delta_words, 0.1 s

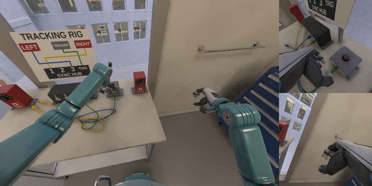R 303 409 346, -18 89 43, 30 -36 88, 29, tips 15 25 124, 24 69 125, 6 69 125. L -199 471 473, 37 87 31, 92 -39 0, 16, tips 17 -25 107, 17 -68 108, 6 -44 73. Base. Head 0 46. Camera 571, 0 72 70, 100 0 0

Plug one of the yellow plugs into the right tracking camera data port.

R right 4 down 10 away 2 tipnear 3 cw 8 tipleft 4 close 1t500500500i500500500m500500500 L left 2 up 12 near 3 tipnear 1 cw 9 tipright 3 open 1t500500500i500500500m500500500
